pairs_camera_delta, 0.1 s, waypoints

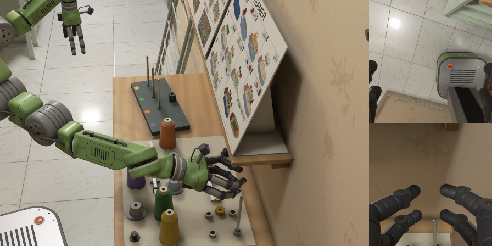R 133 146 1334, 93 20 32, 13 61 -78, 23, tips 18 -20 147, 18 20 147, -18 20 146, -18 -20 147. L -437 -319 2058, -1 79 61, 38 57 -73, 126, tips 18 74 147, 18 -74 147, -18 -74 147, -18 74 147. Base. Camera 1144, 1 -79 -61

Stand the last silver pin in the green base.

R: position x=+5 y=+17 z=+5 rotation rx=+0.0 ry=+0.4 rz=+0.3 grip=-1 thumb thumb_x=+0 thumb_y=+0 thumb_z=+0 index index_x=+0 index_y=+0 index_z=+0 middle middle_x=+0 middle_y=-1 middle_z=+1 ring ring_x=+0 ring_y=+1 ring_z=+0 | L: position x=+0 y=+0 z=+0 | base forward=+0 left=+0 turn_left=+0.0
